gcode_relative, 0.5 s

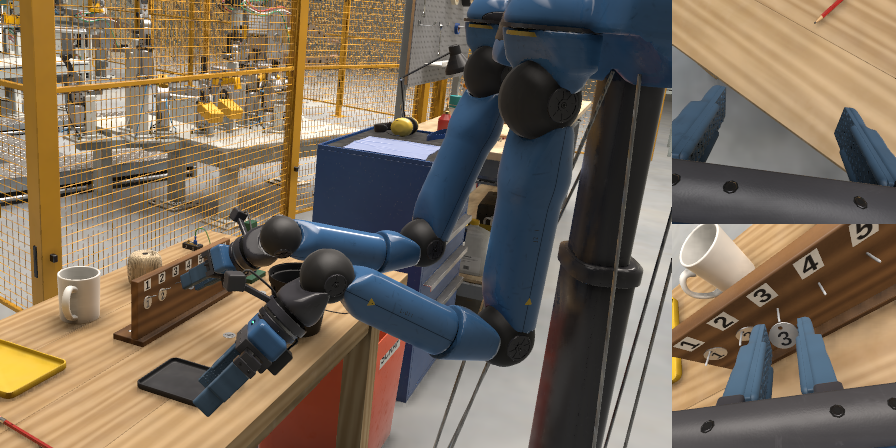R 627 -46 103, 77 -28 -57, -53 -79 -32, 24. L 500 394 123, 65 28 -71, 15 -96 -24, 94. Base. Camera 321 1268 635, 3 -96 -29, -100 -5 8

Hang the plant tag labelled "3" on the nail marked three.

T1 G91 G1 X4.8 Y-2.6 Z-3.1 A0.0 B0.0 C0.0 S19.4
